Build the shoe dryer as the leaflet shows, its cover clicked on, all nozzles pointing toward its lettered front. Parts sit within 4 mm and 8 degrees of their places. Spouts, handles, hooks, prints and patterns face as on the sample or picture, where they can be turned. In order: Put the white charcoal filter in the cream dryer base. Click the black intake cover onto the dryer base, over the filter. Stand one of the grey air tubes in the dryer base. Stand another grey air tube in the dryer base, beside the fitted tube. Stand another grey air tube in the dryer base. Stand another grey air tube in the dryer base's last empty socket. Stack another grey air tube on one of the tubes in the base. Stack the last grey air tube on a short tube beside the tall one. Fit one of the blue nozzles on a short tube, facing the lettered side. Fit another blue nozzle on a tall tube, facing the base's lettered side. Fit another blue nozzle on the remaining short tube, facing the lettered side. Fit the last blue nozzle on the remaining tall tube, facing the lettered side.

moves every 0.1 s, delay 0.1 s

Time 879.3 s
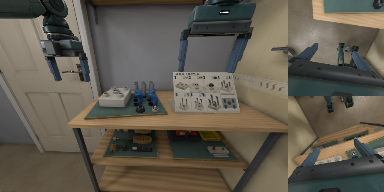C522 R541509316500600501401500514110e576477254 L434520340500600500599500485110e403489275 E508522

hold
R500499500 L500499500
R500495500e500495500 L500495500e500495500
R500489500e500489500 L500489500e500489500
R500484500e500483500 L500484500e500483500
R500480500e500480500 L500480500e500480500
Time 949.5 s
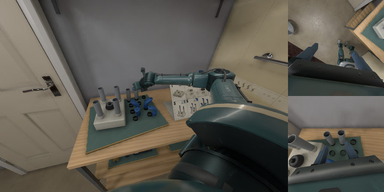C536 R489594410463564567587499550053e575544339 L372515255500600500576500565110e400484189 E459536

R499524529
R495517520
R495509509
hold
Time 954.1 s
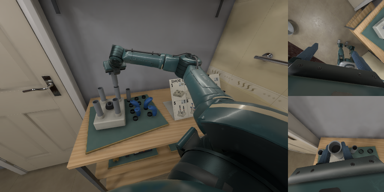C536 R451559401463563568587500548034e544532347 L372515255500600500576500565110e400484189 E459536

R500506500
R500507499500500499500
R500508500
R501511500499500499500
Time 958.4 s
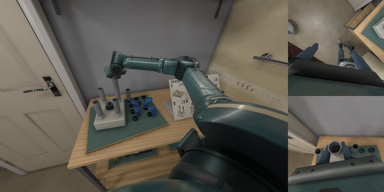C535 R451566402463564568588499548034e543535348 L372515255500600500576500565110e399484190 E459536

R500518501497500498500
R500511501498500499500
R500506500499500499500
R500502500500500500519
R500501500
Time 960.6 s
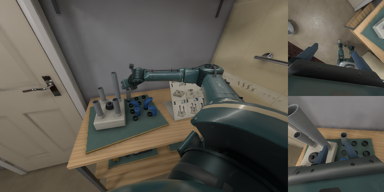C536 R473587400457564564582498557053e567542342 L372515255500600500576500565110e400484189 E459536

R503534532500497500500e488508504
R496526524500498500500e484505505
R493518516e484503505
R495509508e490503503
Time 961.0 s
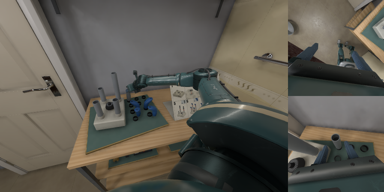C536 R474600412455565562580499560053e561546344 L372515255500600500576500565110e399484189 E459536

R498502503
hold
hold
R496505504
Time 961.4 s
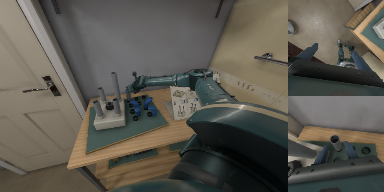C536 R473601414455564562580498560053e560546345 L372515255500600500576500565110e400484189 E459536

R492510509501500500500
R490514512
R490514513
R490513512
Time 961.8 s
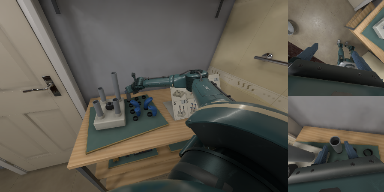C536 R470606417455564562580498560053e554548346 L372515255500600500576500565110e400484189 E459536

R491512510
R494507507
R497503504500500501476
R499502502
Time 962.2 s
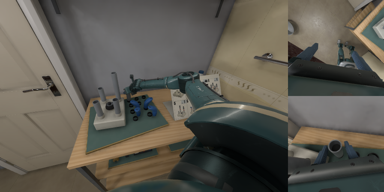C536 R467610421455564562580498560053e549550346 L372515255500600500576500565110e400484189 E459536

R499501501500500500500
hold
R500500501
hold
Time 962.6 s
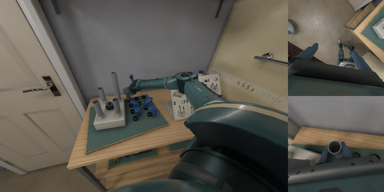C536 R466610422454564562580498560034e549550347 L372515255500600500576500565110e400484189 E459536

hold
hold
hold
R500490500
R500480498
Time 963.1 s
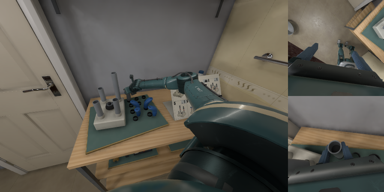C536 R466609422455564562580498560034e549550347 L372515255500600500576500565110e400484189 E459536

R501475493
R501474486
R502469477
R503464468
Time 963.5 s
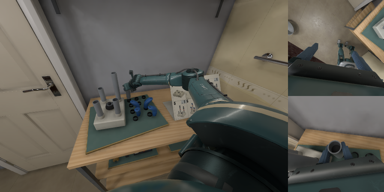C536 R467597416455564562580498560034e555545346 L372515255500600500576500565110e400484189 E459536

R504462464
R503462463
R503462463
R503461463
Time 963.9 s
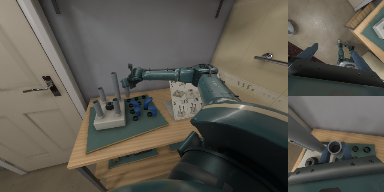C536 R468581401454563563580498560034e564540343 L372515255500600500576500565110e400484189 E459536

R502462463
R500462463e506485497
R496464462
R491467461
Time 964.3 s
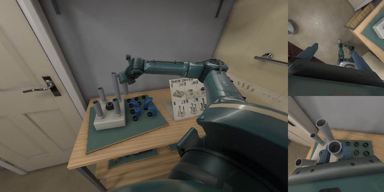C536 R468565385454563563580499560034e567535342 L372515255500600500576500565110e399484189 E459536

R483474459500499500500
R478481460
R479491465500500500500
R483498473
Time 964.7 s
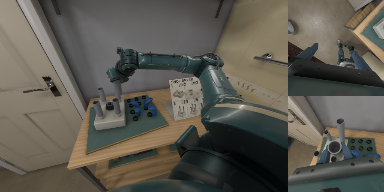C536 R460557369454563563580499560034e559530344 L372516255500600500576500565110e399484189 E459536

R489506484e487496502
R495511494
R499508499
R500503500
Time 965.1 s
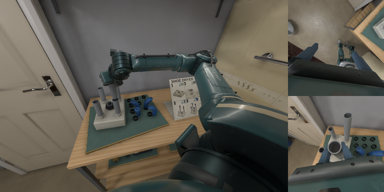C536 R457558364454563563580499560034e555529345 L372515255500600500576500565110e400484189 E459536

hold
hold
R500503500
R500505500500500501500
R500506500
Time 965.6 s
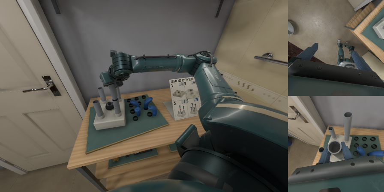C536 R457559364454563562580499560034e555530345 L372515255500600500576500565110e400484189 E459536

R501506500
R501507500
R500508501500501500500
R500510501499501499500
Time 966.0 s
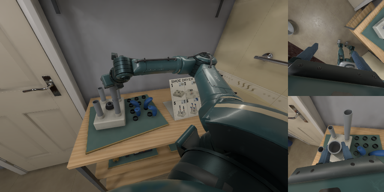C535 R457561364453562563580500560034e556531345 L372515255500600500576500565110e400484189 E459536

R500513501
hold
R500508501
hold
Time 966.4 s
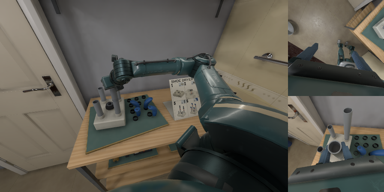C535 R457563364453562563580500560034e555531346 L372515255500600500576500565110e399484189 E459536

hold
R500510501
R500514501498500498500
R499515501
R499514502
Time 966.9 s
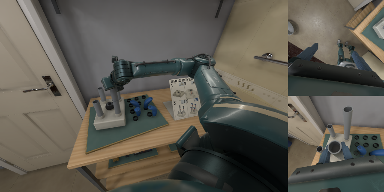C535 R457565365454563563580500560034e555532346 L372515255500600500576500565110e400484189 E459536

R500511501
hold
hold
R500506501499500499500
R500502501500500500519
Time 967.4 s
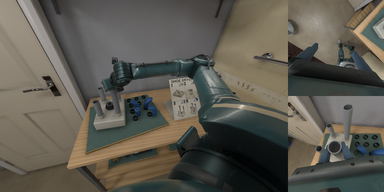C535 R457566365454563563580500560034e555532346 L372515255500600500576500565110e399484189 E459536

R500501501
hold
hold
hold
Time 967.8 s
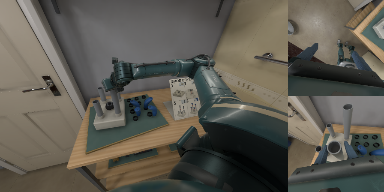C536 R457566365454563563580500560053e555532345 L372515255500600500576500565110e400484189 E459536

hold
R505493493
R510485486
R517478481501501500500
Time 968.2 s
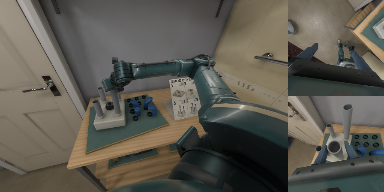C536 R458564363454563563580500560053e557531345 L372515255500600500576500565110e400484189 E459536

R521476480501502500500
R523477487501503500500
R524481499502504500500
R525491516503505501500
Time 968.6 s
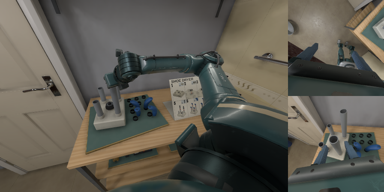C536 R467554356456561565582499557053e563528343 L372515255500600500576500565110e400484189 E459536

R524502530503506501500
R523513541503507501500e525510491
R523521545504509502500
R525530541505510502500
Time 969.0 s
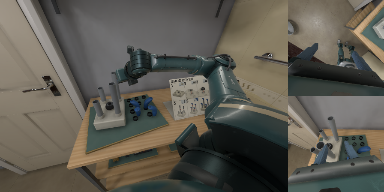C536 R477556370461558572587498549053e573533339 L372514255500600500576500565110e400484189 E459536

R526537532505510502500
R529542522506511502500
R531544511506511502500
R531545499506511502500
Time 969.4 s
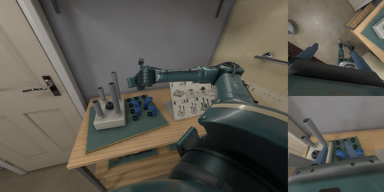C536 R489572381471550582594497535053e580540336 L372514255500600500576500565110e400484189 E459536

R531545490506511502500
R530543483506511502500
R529542478505510501500
R529541475505510501500e493512503
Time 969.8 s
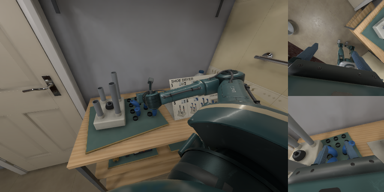C536 R502591376483542589598498519053e582546334 L372514255500600500576500565110e400484189 E459536

R528540474505509501500e489513505
R527539474504508502500
R526540477504508501500
R522536487503506501500
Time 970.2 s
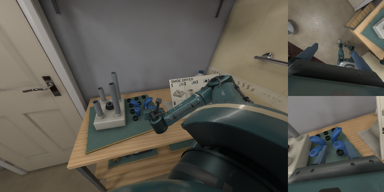C536 R514608365494536593600499507053e578553336 L372515255500600500576500565110e400484189 E459536

R516531498502504501500
R509521509501503500500
R504514515
R500506511500501500500
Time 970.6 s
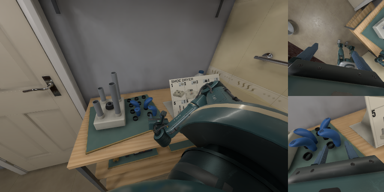C536 R520620365499533594600500501053e575557337 L372515255500600500576500565110e400484189 E459536

R500502504
hold
hold
R500501506
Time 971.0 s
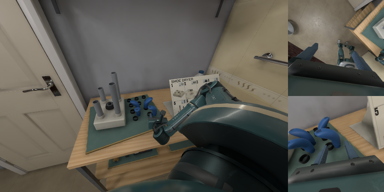C536 R520621367500533594600500501053e575557337 L372515255500600500576500565110e400484189 E459536

R500503513
R500505518
R500507518
R500506517
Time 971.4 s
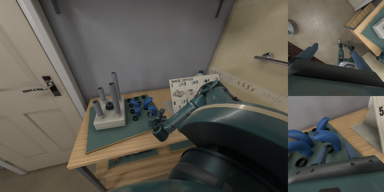C536 R520623374500533594600500500053e575557337 L372515255500600500576500565110e400484189 E459536

R499505515
R500503510
R500502505499500500475
R500501502
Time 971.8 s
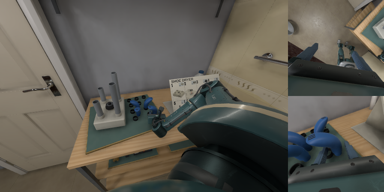C536 R520624378500533594600500501052e575556337 L372515255500600500576500565110e400484189 E459536

R500501501
hold
hold
hold
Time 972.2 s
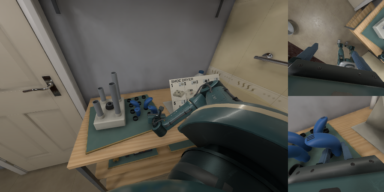C536 R520624379500534594600500501034e575556337 L372515255500600500576500565110e400484189 E459536

R500500500500500500494
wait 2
R500489500
R499476501
R496462505
R492455510501501500500e510482497
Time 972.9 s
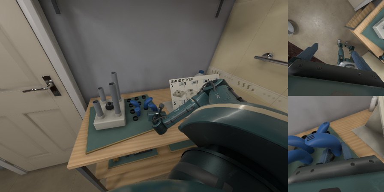C536 R519615379500534594600500500034e579553335 L372515255500600500576500565110e400484189 E459536

R486452517500502500500
R481452522500502500500
R478455524
R476457526501501500500
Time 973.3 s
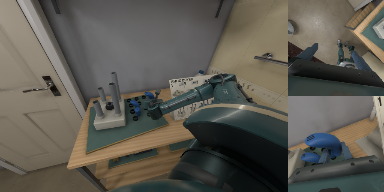C536 R512596388502534594600499498034e579547336 L372515255500600500576500565110e400484189 E459536

R474458527500502500500
R472459527500502500500
R471461526500502500500
R469462527501502500500e470487514
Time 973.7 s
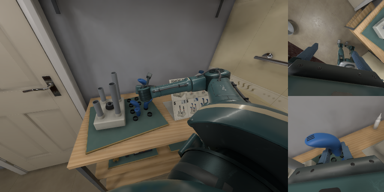C536 R501578400505534594600499495034e570543341 L372515255500600500576500565110e400484189 E459536

R467463526501503500500e465487513
R465464525e464488511
R463468522500502500500e461487509
R460468519500502501500
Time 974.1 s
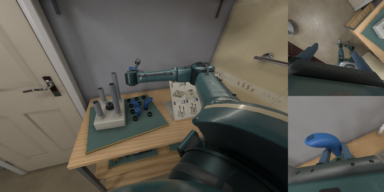C536 R486563411509534594600499491034e555537346 L372515255500600500576500565110e400484189 E459536

R456470515500502501500
R453473512500502500500
R450480506500503500500
R448485499501502500500
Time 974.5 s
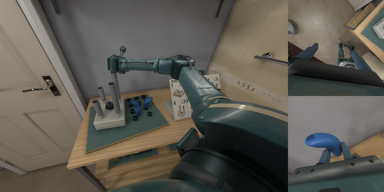C536 R467552416513535593599500487034e532532347 L372514255500600500576500565110e400484189 E459536

R448491491501502500500
R448497484501502500500
R450505477500502500500
R454512472500502500500
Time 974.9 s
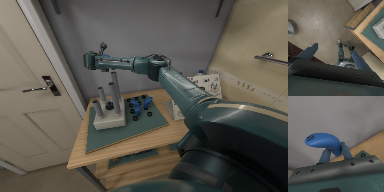C536 R445550411516534593599499484034e508533341 L372514255500600500576500565110e400484189 E459536

R460519470
R465526470501501500500e463510479
R474536474500502500500e470515481
R481541480
